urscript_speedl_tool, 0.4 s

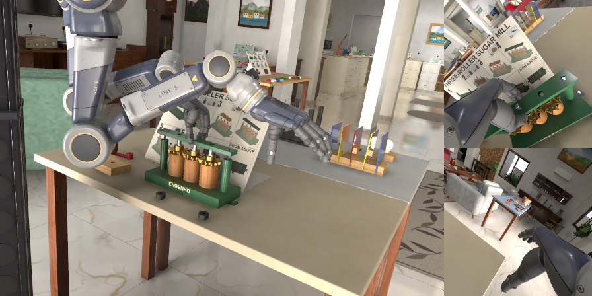R 180 236 747, 34 94 -1, 87 -32 -37, 96, tips 15 -12 123, 21 106 124, 4 106 125, -13 107 122, -28 104 102. L -46 319 1092, 0 100 0, -57 0 -82, 30, tips 16 -24 124, 23 -69 125, 7 -69 125, -10 -43 56, -22 -42 51. Base. Camera 479, 3 30 95, 99 -10 0

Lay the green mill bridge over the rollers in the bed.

speedl(in_tool([0.000, 0.000, 0.000, 0.00, 0.00, 0.00]), a=5) # right
rq_move(0) # right
set_thumb([0.000, 0.000, 0.000]) # right
set_index([0.000, 0.000, 0.000]) # right
set_middle([0.000, 0.000, 0.000]) # right
set_ring([0.000, 0.000, 0.000]) # right
set_little([0.000, 0.000, 0.000]) # right
speedl(in_tool([0.000, -0.002, 0.025, 0.00, 0.00, 0.00]), a=5) # left
rq_move(216) # left
set_thumb([0.000, 0.000, 0.000]) # left
set_index([0.000, 0.000, 0.000]) # left
set_middle([0.000, 0.000, 0.000]) # left
set_ring([0.000, 0.000, 0.000]) # left
set_little([0.000, 0.000, 0.000]) # left
set_base([0.000, 0.000, 0.000])
